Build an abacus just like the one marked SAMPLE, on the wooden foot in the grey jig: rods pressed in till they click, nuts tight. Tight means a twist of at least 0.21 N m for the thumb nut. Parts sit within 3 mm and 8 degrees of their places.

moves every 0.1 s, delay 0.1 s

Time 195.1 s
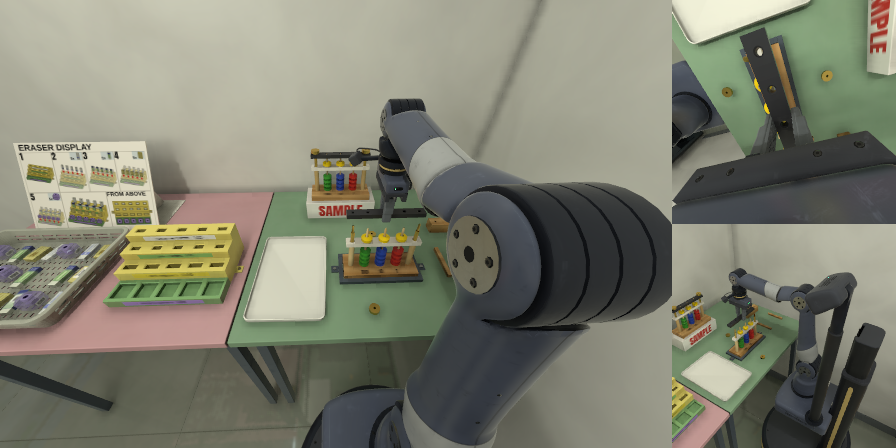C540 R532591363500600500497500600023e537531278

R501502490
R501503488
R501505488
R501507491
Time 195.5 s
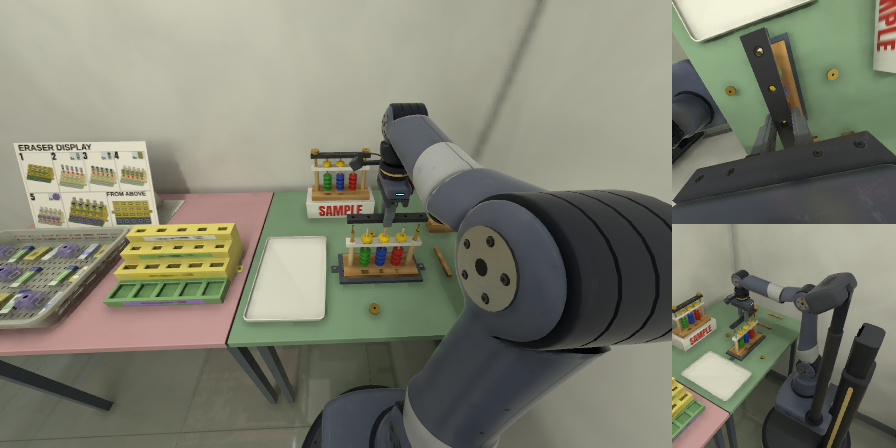C540 R532592359500600500497500600023e537530275

R501508496
R500509500
R500510500
R500510500
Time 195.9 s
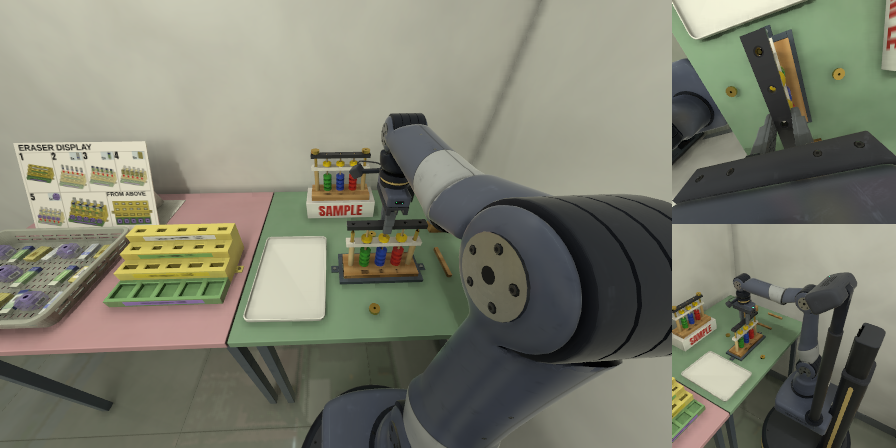C540 R532596358500600500497500600023e537530273

R501509500500500500510
R501505499
hold
hold
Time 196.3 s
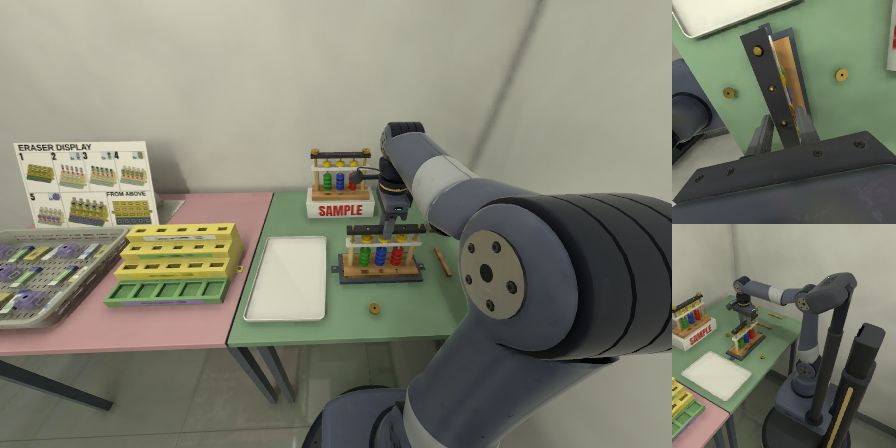C540 R532599357500600500497500600033e537530273

R500500500
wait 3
R501493500
R501486499
R502478495
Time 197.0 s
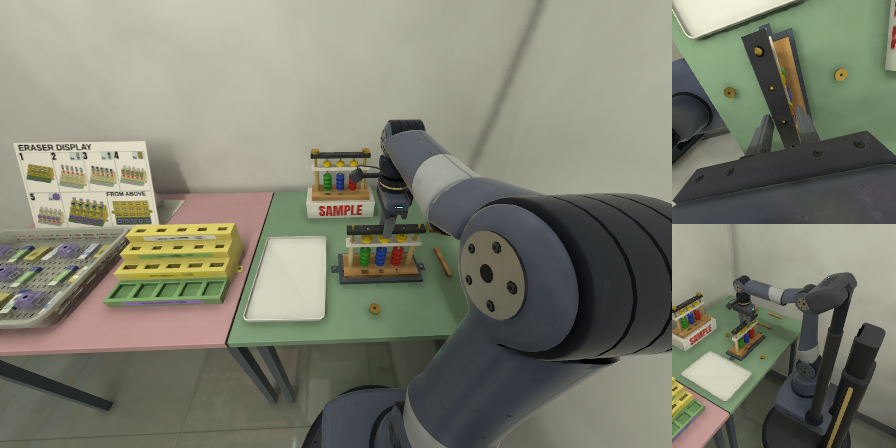C540 R532597358500600500497500600033e537530273

R503474490500501500500
R506481479500503500500
R507495469500506500503
R504513465500507500500
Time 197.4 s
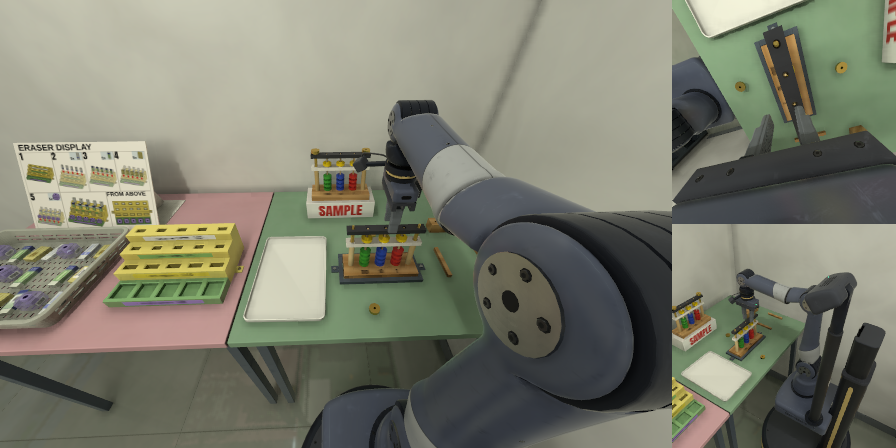C541 R533589349500600500500500600034e537530266

R498528466500508500500
R493537469500508500500
R491540472500509500500
R489541474499508501500
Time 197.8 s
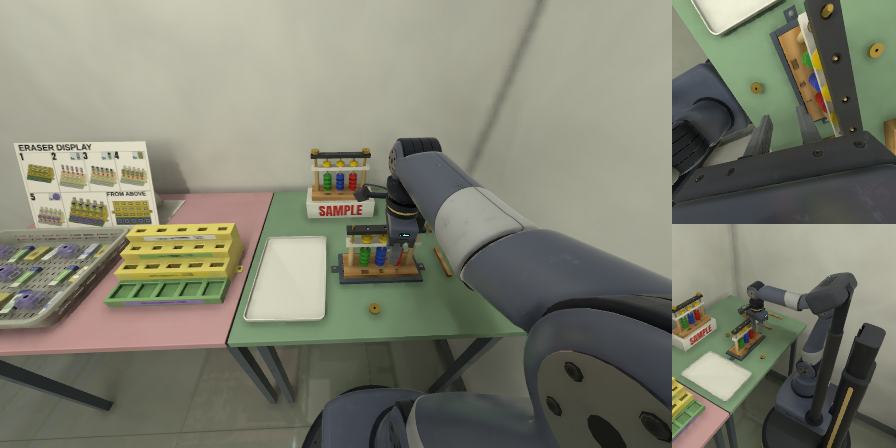C540 R532602337500600501512499599036e538530254

R489540475499508501503
R489538477500507500500
R491534480500506500500
R493526485500505500500
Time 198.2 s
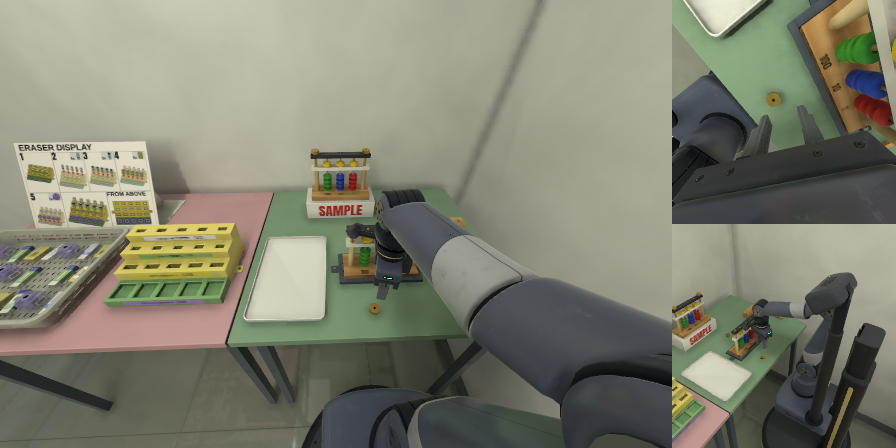C540 R527619327500600500523500597039e539530249

R496516490
R498507495500501500500
R500501499
hold
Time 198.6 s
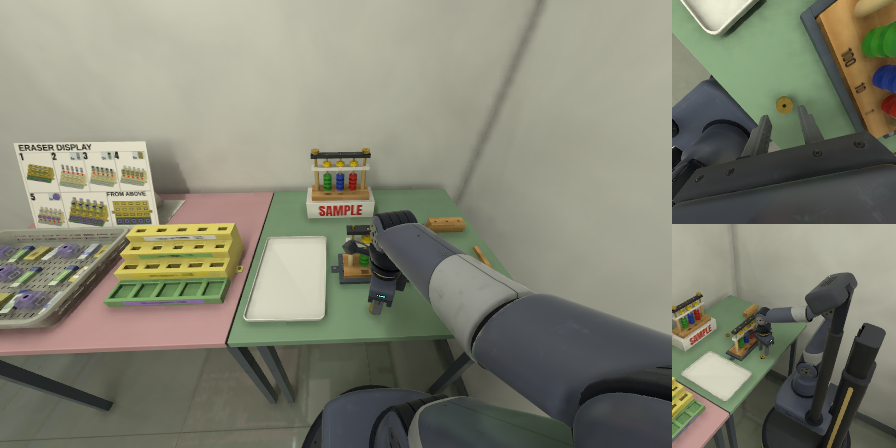C540 R526625323500600500527500596039e540530248

hold
R500502500500503501500
R499505501500506501500
R499508502500511500500
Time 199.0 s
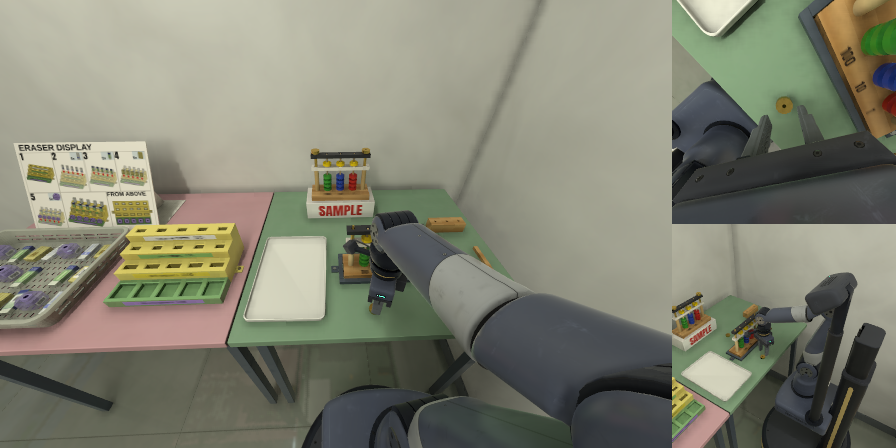C540 R526626323499600500530500595039e540530248

R499511502500514499500
R499514501500513500500
R499515501500509500500
R499514501500505500500
